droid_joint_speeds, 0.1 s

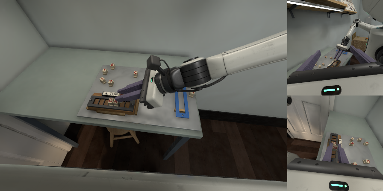R joints 113 25 -127 119 -136 4 50, 391 101 101, 12 81 -58, 99 -10 7, 21. L joints -13 46 81 133 -42 89 -13, 253 290 347, 55 -81 -18, -82 -57 6, 128. Torso joints 283. Base. Camera 144 4 443, 59 3 -80, 5 -100 0

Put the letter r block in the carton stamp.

[-0.06, 0.02, -0.03, -0.03, -0.03, -0.07, -0.05, 1.00, 0.00, 0.01, 0.00, 0.01, 0.00, -0.02, 0.01, 0.00, 0.000, 0.000, 0.000, 0.00]
